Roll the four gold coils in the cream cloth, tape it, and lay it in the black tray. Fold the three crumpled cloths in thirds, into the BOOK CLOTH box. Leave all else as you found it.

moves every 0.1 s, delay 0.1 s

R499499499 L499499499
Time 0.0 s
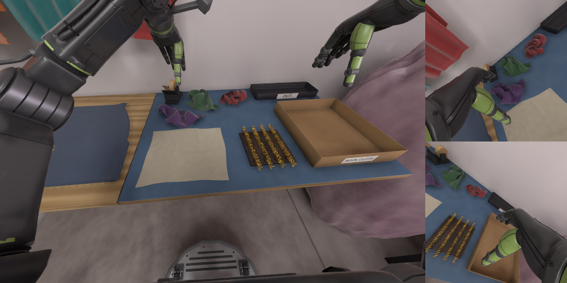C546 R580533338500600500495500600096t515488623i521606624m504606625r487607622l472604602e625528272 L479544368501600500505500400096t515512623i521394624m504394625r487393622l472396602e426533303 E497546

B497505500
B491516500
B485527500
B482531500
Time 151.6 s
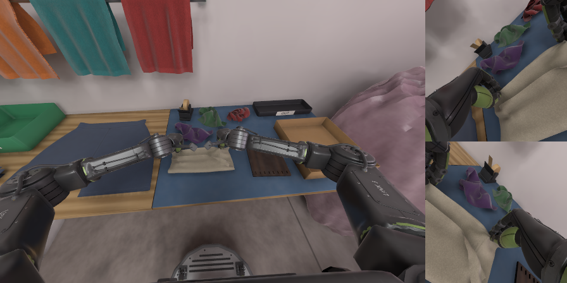C546 R518628364498598518475483595000t515541625i523550625m504550626r487547622l472549609e594579301 L466628358498599517499517401000t516456622i522444625m504447625r487449622l473447609e401581285 E497546

R501493494502500501500 L501493494503500501500
R501493492502500500500 L501492493503500501500
R501492491503500500500 L501493492503500500500
R501493491503499501500 L501494492503500500500
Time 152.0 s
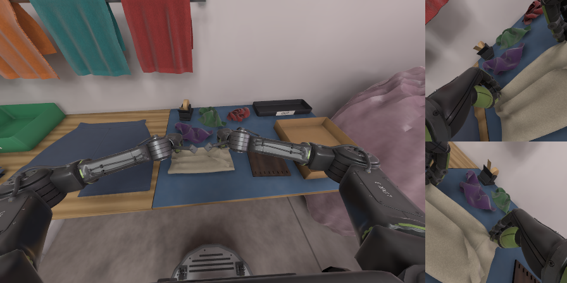C546 R518626361498598521475479595000t515541625i523550625m504550626r487547622l472549609e596579300 L467626356497598521498521402000t516456622i522444625m504447625r487449622l473447609e400581284 E497546

R502495491502499501500 L501495491503500500500
R502497490502500500500e504499498 L501497491503500500500
R502499490502500500500e504500498 L501499491
R501500490502500500500e504502497 L501500491502500501500e498499498
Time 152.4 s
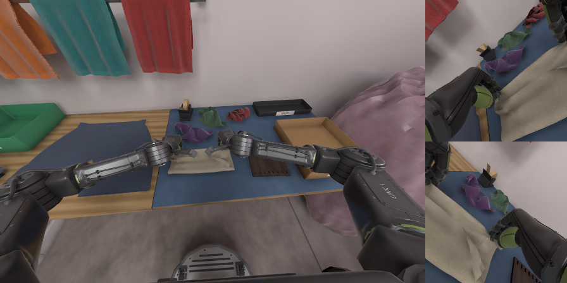C546 R518624358497597524474476594000t515541625i523550625m504550626r487547622l472549609e598579299 L467624353497597525498525403000t516456622i522444625m504447625r487449622l473447609e399582283 E497546

R501501489502500501500e503504496 L502500490
R501501489503500501500e504504496 L502501490502500500500
R502503489 L501503489502500500500
R502502490502500500500 L501502490
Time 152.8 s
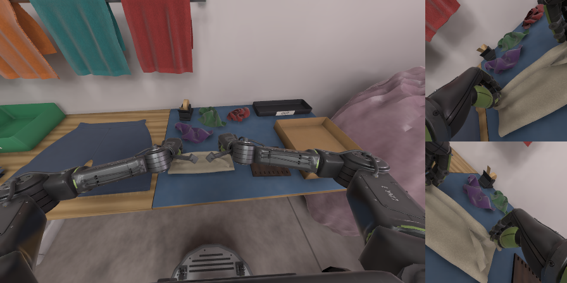C546 R519625354496596527474472593000t515541625i523550625m504550626r487547622l472549609e600580297 L467625349496596527498527404000t516456622i522444625m504447625r487449622l473447609e398582282 E497546

R502503490 L501502490501500500500
R501504490501500500500 L501503491501500500500
R501504491501500500500 L501503491
R501504491501500500500 L502503492501500501500
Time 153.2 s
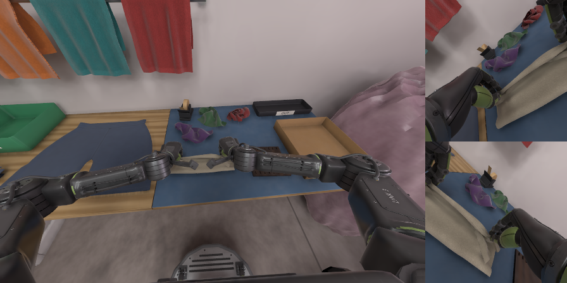C546 R519627350496596529474471592000t515541625i523550625m504550626r487547622l472549609e602582296 L468626345496596529498529404000t516456622i522444625m504447625r487449622l473447609e397584280 E497546

R501505491501500500500 L502505492502500501500
R501505492 L502505493
R501505493 L501504494
R501504495 L500503495
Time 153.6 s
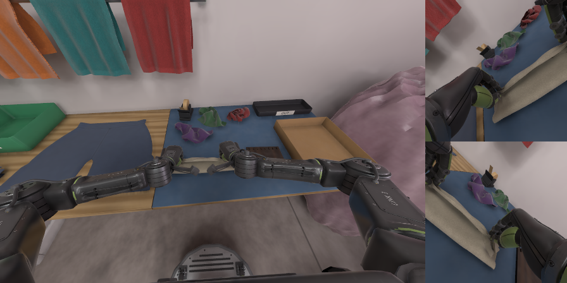C546 R519629347496595530474470592000t515541625i523550625m504550626r487547622l472549609e602584294 L468629343495595531498531405000t516456622i522444625m504447625r487449622l473447609e397586279 E497546

R501502497 L500502497
R501501498501500500500 L500501498
hold
R500499499
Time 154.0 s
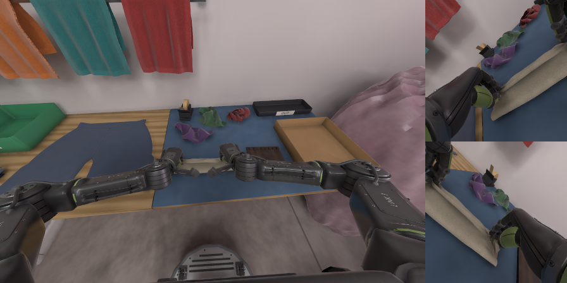C546 R520630346496595531474469592000t515541625i523550625m504550626r487547622l472549609e603585293 L468630342495595531498531405000t516456622i522444625m504447625r487449622l473447609e397586278 E497546

hold
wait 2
R500498500499500500500 L500498500
R500496502 L500496502499501499500
R500493504498501500500 L500493505497501499500
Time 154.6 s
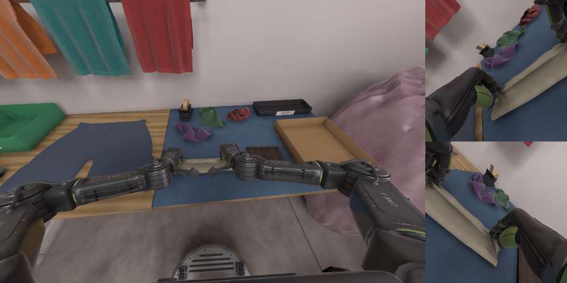C546 R520630346496595530474470592000t515541625i523550625m504550626r487547622l472549609e603585293 L468630342496595530498530405000t516456622i522444625m504447625r487449622l473447609e397586278 E497546

R499491505496501500500 L499491506496501499500
R499490506495501499500 L499491506496501499500
R499490506495501499500 L499491507495501499500
R499491505495500499500 L499492507495501499500
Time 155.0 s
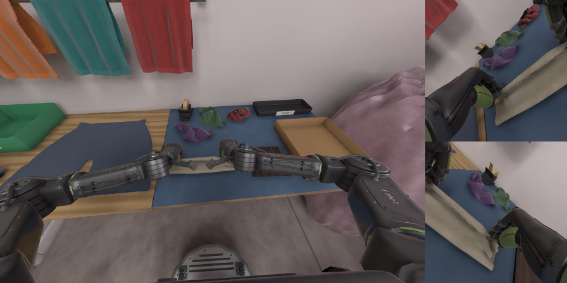C546 R519627348497597524476476594000t515541625i523550625m504550626r487547622l472549609e602582296 L468627344498597525497525403000t516456622i522444625m504447625r487449622l473447609e397584279 E497546

R500493504495500500500e497489506 L500493506495501500500
R500493504495501500500 L500494505495501500500
R500494504495501499500 L500494505496501499500
R500494504495501499500 L500495504496501499500
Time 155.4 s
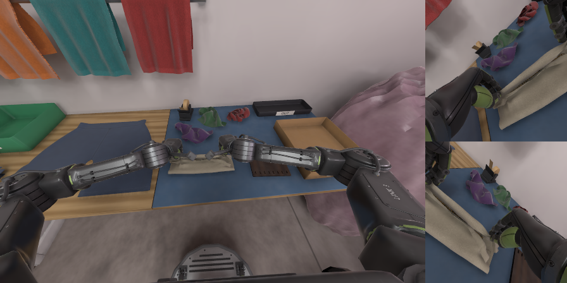C546 R519624350498599517476483596000t515541625i523550625m504550626r487547622l472549609e600578298 L468624347499599517495517402000t516456622i522444625m504447625r487449622l473447609e397581282 E497546

R500494504495500500500 L500495504495500500500
R500495503495500500500 L500495503495500500500e503492507
R500496502496500499500 L500496503496501499500
R500497501497501500500 L500498502497501499500
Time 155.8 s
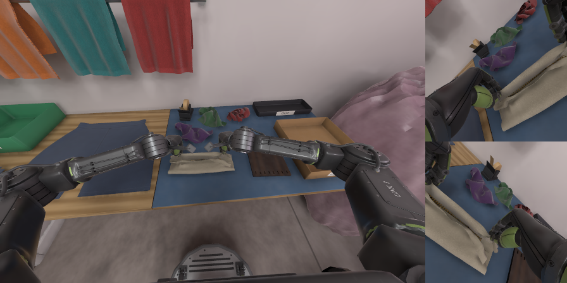C546 R519623352499600509477491597000t515541625i523550626m504550626r487547622l472549609e599576300 L468623349500599510495510401000t516456622i522444625m504447625r487449622l473447609e398578284 E497546

R500498500498501500500 L500499500498500500500
hold
hold
hold
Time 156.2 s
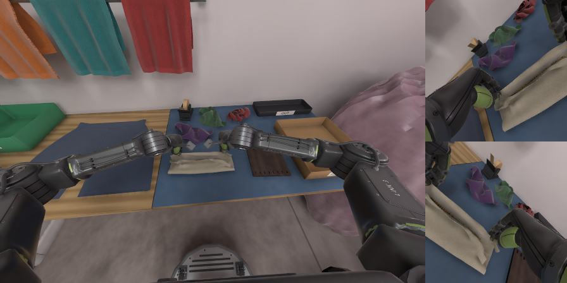C546 R519622352499600507478493597000t515541625i523550626m504550626r487547622l472549609e598575301 L468623349500600507494507400000t516455622i522444625m504447625r487449622l473447609e398577284 E497546

hold
hold
hold
hold
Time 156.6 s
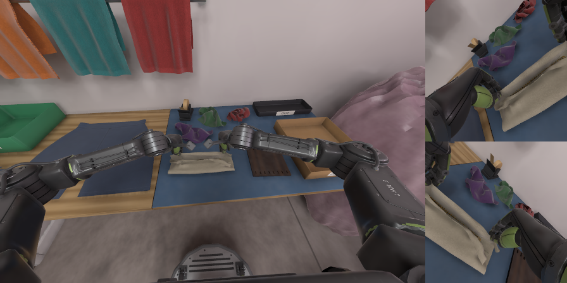C546 R519622352499600507478493597000t515541625i523550626m504550626r487547622l472549609e598575301 L468623349500600508494508400000t516455622i522444625m504447625r487449622l473447609e398577284 E497546

hold
L500499498
R501499497 L500499497
R501500494501500500500 L500499495
R501500492 L500499493501501500500
